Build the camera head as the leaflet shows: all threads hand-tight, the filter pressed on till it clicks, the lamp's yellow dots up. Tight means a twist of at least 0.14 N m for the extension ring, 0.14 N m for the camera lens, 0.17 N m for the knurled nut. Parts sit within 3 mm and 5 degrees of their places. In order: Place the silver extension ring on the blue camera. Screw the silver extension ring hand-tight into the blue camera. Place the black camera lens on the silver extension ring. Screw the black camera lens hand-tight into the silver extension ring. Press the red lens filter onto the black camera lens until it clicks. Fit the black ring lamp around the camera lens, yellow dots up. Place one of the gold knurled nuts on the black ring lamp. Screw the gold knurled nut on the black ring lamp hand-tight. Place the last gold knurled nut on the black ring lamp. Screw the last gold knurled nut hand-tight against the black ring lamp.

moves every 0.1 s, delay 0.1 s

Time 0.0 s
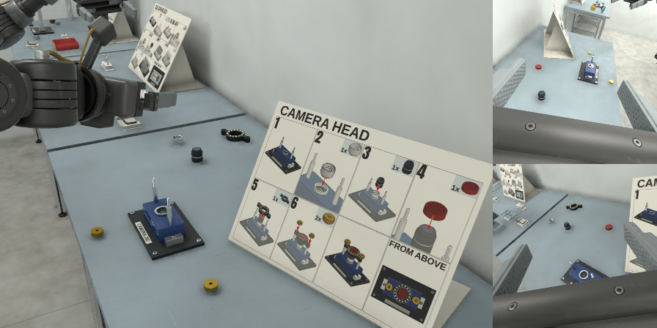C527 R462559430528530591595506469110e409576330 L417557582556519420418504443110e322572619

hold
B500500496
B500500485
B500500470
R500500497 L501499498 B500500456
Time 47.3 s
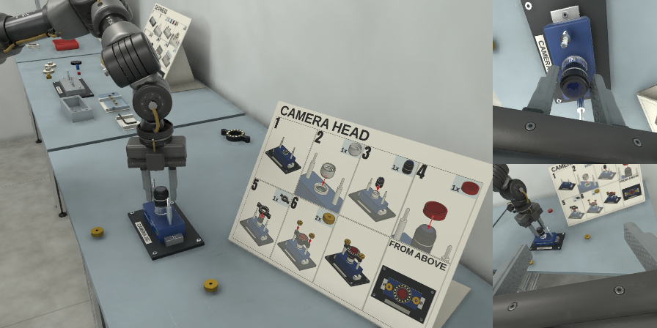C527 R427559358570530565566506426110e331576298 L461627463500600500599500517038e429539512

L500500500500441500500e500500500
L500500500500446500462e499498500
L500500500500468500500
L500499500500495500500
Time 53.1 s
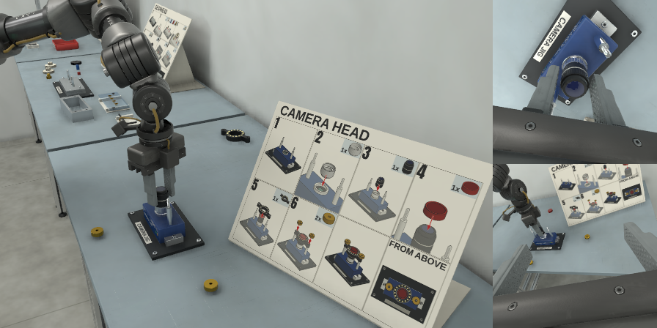C527 R427559358570530565566506426110e331576298 L461627463500600500554500584038e429540512

L500500501500525500500e498493498
L500500501500548500500
L500500501500558500500
L500500501500559500500e495486494
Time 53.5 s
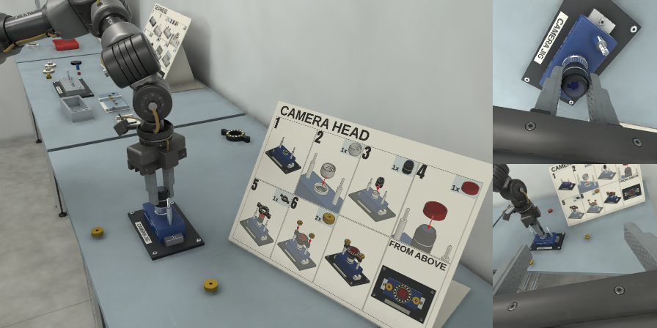C527 R427559357570530565566506426110e331576298 L461627463500600500575500567029e429539512

L500500501500560500500
L500500501500559500500
L500500501500560500500
L500500501500560500500e498496498
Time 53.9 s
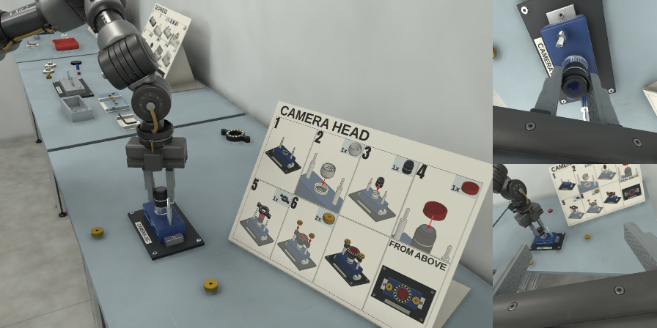C527 R427559357570530565566506426110e331576298 L461627463500600500599500486029e427533510

L500500501500560500500e500500499
L500500501500560500500e501501500
L500500501500560500500e501501500
L501500501500560500500
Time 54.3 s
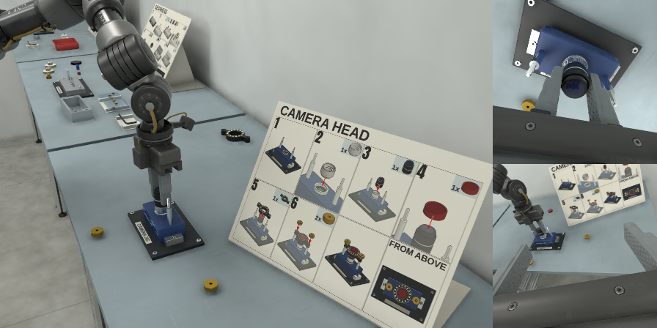C527 R427559357570530565566506426110e331576298 L461627463500600500551500414029e426532509

L501500501500560500500e499499499
L501500501500559500500e500501501
L501500500500559500500e500500500
L501500500500560499500e500499500
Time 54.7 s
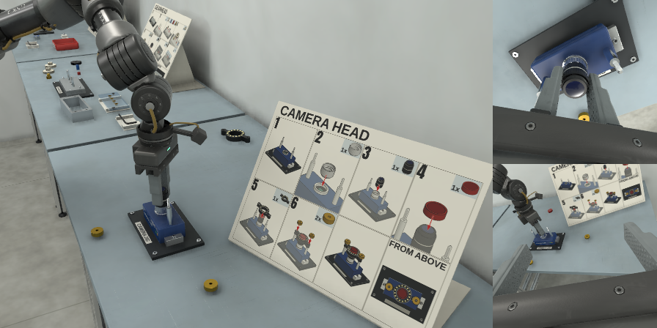C527 R427559357570530565566506426110e331576298 L461627463500600500467500406029e426532509

L500500500500560499500e500500501
L500500500500560500500e500500501
L500500500500561500500e500500500
L500500500500561500500e500501500
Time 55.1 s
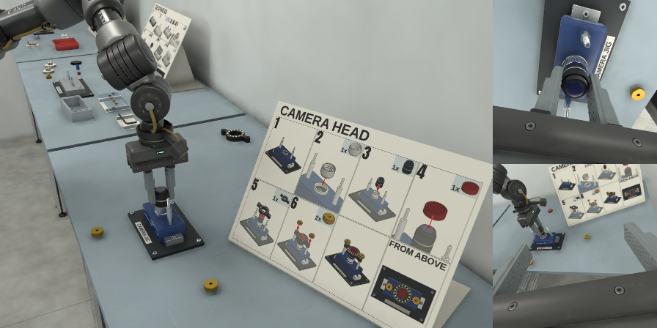C527 R427559358570530565566506426110e331576298 L461628463500600500406500465029e426532509

L500500500500560500500e500501500
L500500500500555500500e500499500
L500500500500535500500
L500500500500513500500
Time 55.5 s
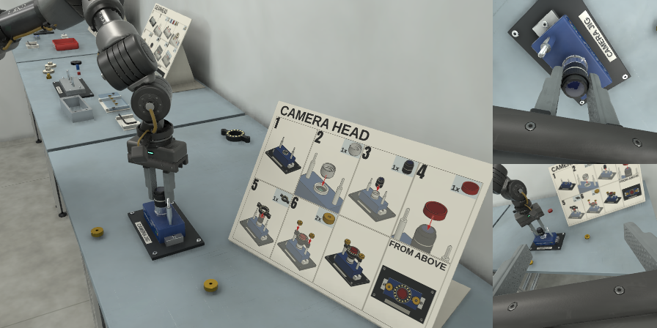C527 R427559358570530565566506426110e331576298 L461628463500600500413500549029e426532509

hold
hold
L500500500500498500515
L500500500500492500509
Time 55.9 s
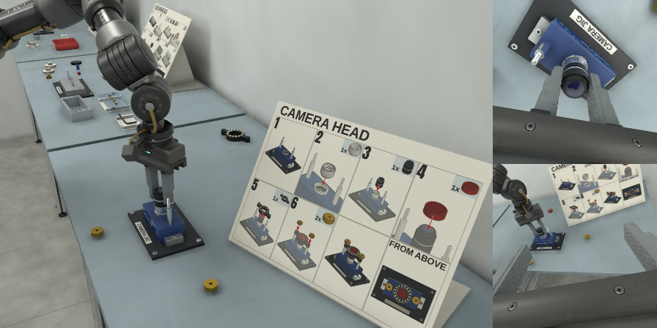C527 R427559358570530565566506426110e331576298 L461628463500600500419500559029e426532509

L500500500500472500500
L500500500500452500500
L500500500500443500500
L500500500500441500500
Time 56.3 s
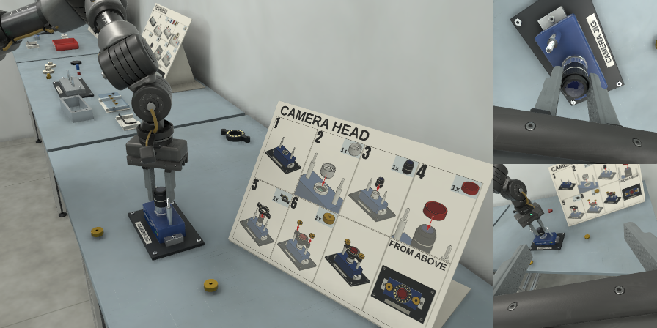C527 R427559358570530565566506426110e331576298 L461628463500600500401500513029e427534510

L500500500500441500500
L500500500500441500500e503510504
L500500500500441499500e501504502
L500500500500440500500e500500500
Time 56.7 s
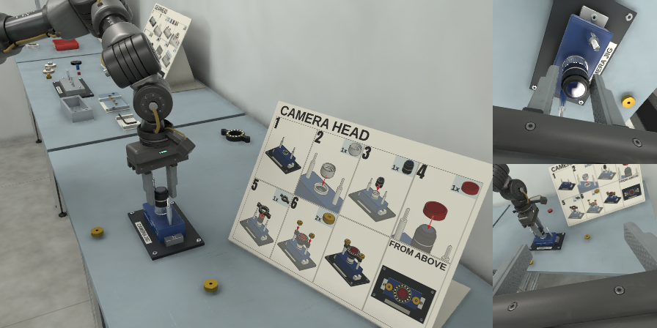C527 R427559358570530565566506426110e331576298 L461627463500600500426500432038e429539512

L500500500500440500500e500500500
L500500500500440500500e500500499
L499500500500440500500e500500499
L500499501500440500500e500500500
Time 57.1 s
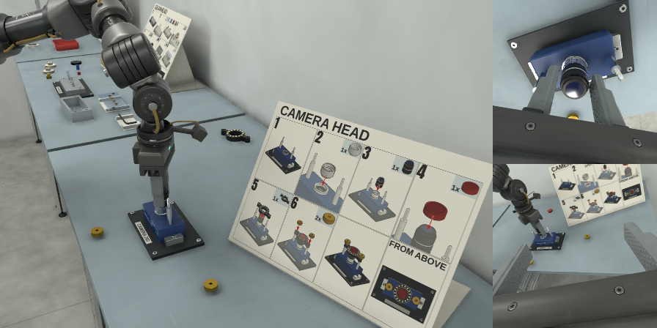C527 R427559358570530565566506426110e331576298 L461628463500600500505500400038e429540512

L500500501500440500500e500499499
L500500500500440500500
L500500500500441500500e500500499
L500500501500441500500e499497499
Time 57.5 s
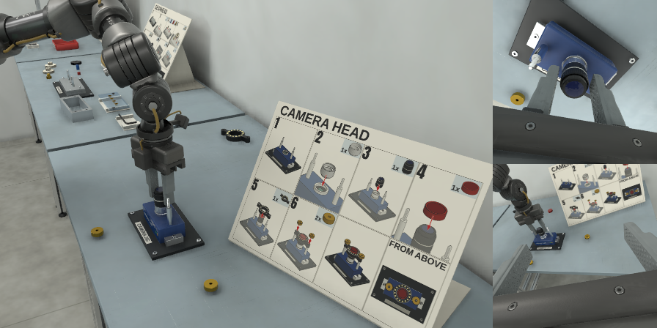C527 R427559358570530565566506426110e331576298 L461628463500600500580500440038e429540512

L499499500500441500500e499497499
L499500500500441500500e500500500
L500500500500441500500e501503499
L500500500500440500500e500501500
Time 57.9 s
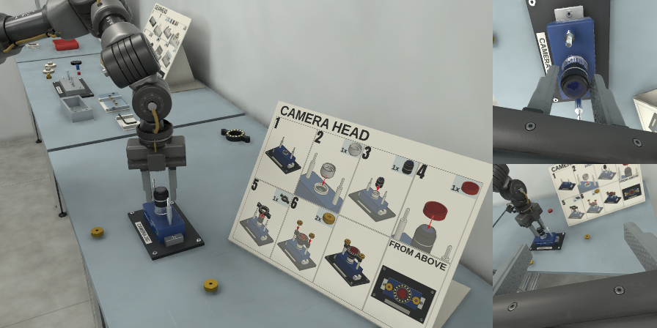C527 R427559358570530565566506426110e331576298 L461627463500600500597500524038e429539512

L500500500500441500500e500501501
L500500500500446500462e500500500
L500500500500466500500
L500500500499495500500
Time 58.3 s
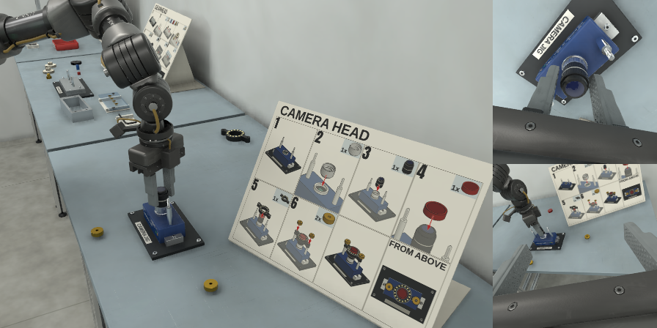C527 R427559358570530565566506426110e331576298 L461628463500600500550500587038e429540512

L500500500499526500500
L500500501500548500500e496488496
L500500501500557500500
L500500501500560500500
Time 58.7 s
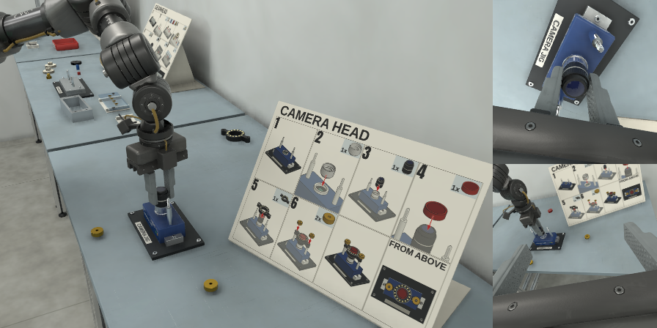C527 R427559358570530565566506426110e331576298 L461627463500600500582500557029e428538512

L500500501500560500500e494485493
L500500501500561500500e495488493
L500500501501560500500e498496496
L500500501501559500500e500500499
